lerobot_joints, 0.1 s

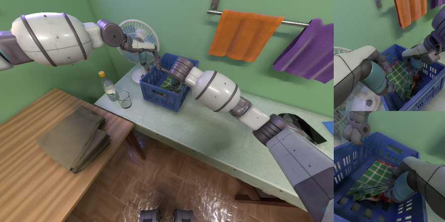R joints 75 29 -56 106 20 -91 81, 776 -50 862, 9 16 -98, 92 -39 2, 0, tips 22 45 153, 31 64 155, 6 64 154. L joints 117 48 -96 99 92 -37 10, 788 76 988, -2 -24 -97, -73 67 -15, 32, tips 21 -32 154, 29 -84 155, 5 -84 154. Torso joints 437. Base. Head 0 54. Camera 209 0 1381, 58 0 -81, 0 -100 0
{"right_j1.pos": 75.1, "right_j2.pos": 29.1, "right_j3.pos": -56.3, "right_j4.pos": 106.1, "right_j5.pos": 19.8, "right_j6.pos": -91.3, "right_j7.pos": 80.8, "right_grip.pos": 0, "right_thumb_x.pos": 21.5, "right_thumb_y.pos": 44.8, "right_thumb_z.pos": 153.4, "right_index_x.pos": 30.6, "right_index_y.pos": 64.2, "right_index_z.pos": 155.3, "right_middle_x.pos": 6.0, "right_middle_y.pos": 64.2, "right_middle_z.pos": 153.7, "left_j1.pos": 116.6, "left_j2.pos": 47.7, "left_j3.pos": -95.7, "left_j4.pos": 99.0, "left_j5.pos": 92.1, "left_j6.pos": -37.5, "left_j7.pos": 10.0, "left_grip.pos": 27, "left_thumb_x.pos": 21.0, "left_thumb_y.pos": -31.9, "left_thumb_z.pos": 153.5, "left_index_x.pos": 29.5, "left_index_y.pos": -84.1, "left_index_z.pos": 154.7, "left_middle_x.pos": 5.5, "left_middle_y.pos": -84.4, "left_middle_z.pos": 154.2, "t1.pos": 436.7, "forward.pos": 0.0, "left.pos": 0.0, "turn_left.pos": 0.0, "pan.pos": 0.0, "tilt.pos": 54.3}

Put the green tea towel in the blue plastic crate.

{"right_j1.pos": 75.5, "right_j2.pos": 28.3, "right_j3.pos": -56.7, "right_j4.pos": 105.3, "right_j5.pos": 20.3, "right_j6.pos": -93.7, "right_j7.pos": 80.8, "right_grip.pos": 0, "right_thumb_x.pos": 25.9, "right_thumb_y.pos": 81.7, "right_thumb_z.pos": 136.8, "right_index_x.pos": 28.7, "right_index_y.pos": 38.4, "right_index_z.pos": 142.3, "right_middle_x.pos": 6.7, "right_middle_y.pos": 53.4, "right_middle_z.pos": 147.9, "left_j1.pos": 116.4, "left_j2.pos": 49.1, "left_j3.pos": -94.2, "left_j4.pos": 99.2, "left_j5.pos": 94.7, "left_j6.pos": -37.7, "left_j7.pos": 8.0, "left_grip.pos": 27, "left_thumb_x.pos": 21.0, "left_thumb_y.pos": -31.8, "left_thumb_z.pos": 153.5, "left_index_x.pos": 29.5, "left_index_y.pos": -84.2, "left_index_z.pos": 154.6, "left_middle_x.pos": 5.8, "left_middle_y.pos": -83.8, "left_middle_z.pos": 154.7, "t1.pos": 436.7, "forward.pos": -0.2, "left.pos": 0.0, "turn_left.pos": 0.0, "pan.pos": 0.0, "tilt.pos": 54.3}
